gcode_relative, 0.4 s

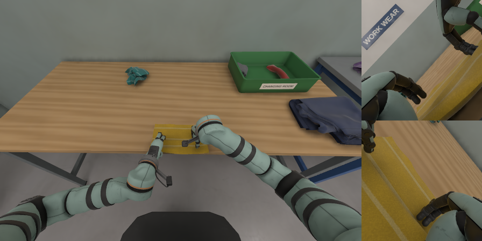R 448 -64 21, -14 -1 -99, 98 14 -14, 41, tips 13 13 105, 17 66 105, 3 66 105. L 425 78 28, 53 -7 -84, -83 12 -54, 48, tips 12 -9 105, 18 -69 106, 3 -70 105. Base. Head 0 43. Camera 151 0 542, 62 0 -78, 0 -100 0

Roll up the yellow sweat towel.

T1 G91 G1 X0.0 Y0.0 Z0.0 A0.0 B0.0 C0.0 S40.8
T2 G91 G1 X8.2 Y-0.6 Z5.8 A0.0 B0.0 C0.0 S48.1
